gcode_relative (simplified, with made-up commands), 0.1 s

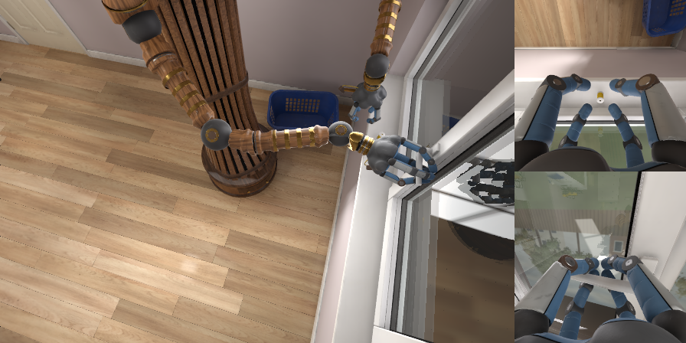R 966 300 438, 87 50 0, -36 62 70, 13, tips 0 -17 179, 16 0 179, 0 16 179, -16 0 179. L 587 448 169, 8 8 -99, -100 1 -8, 54, tips 0 37 179, 37 0 179, 0 -37 178, -37 0 179. Camera 1035 -262 1247, -38 14 -91, 48 87 -6

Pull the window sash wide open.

T1 G91 G1 X-4.8 Y-5.5 Z-0.3 A0.0 B0.0 C0.8 S13.7
